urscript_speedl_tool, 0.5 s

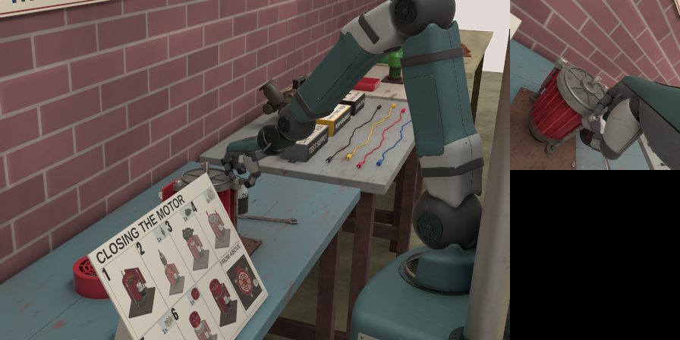R -28 537 1387, -16 97 17, -66 -23 71, 2, tips 14 35 105, 18 60 108, 6 43 73. Base. Camera 720, 1 34 94, 100 -2 0

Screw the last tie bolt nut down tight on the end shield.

speedl(in_tool([0.000, 0.000, 0.000, 0.00, 0.00, 0.00]), a=5)
rq_move(246)
set_thumb([-0.026, 0.001, 0.000])
set_index([0.021, -0.004, 0.000])
set_middle([0.000, 0.000, 0.000])
set_base([0.000, 0.000, 0.002])
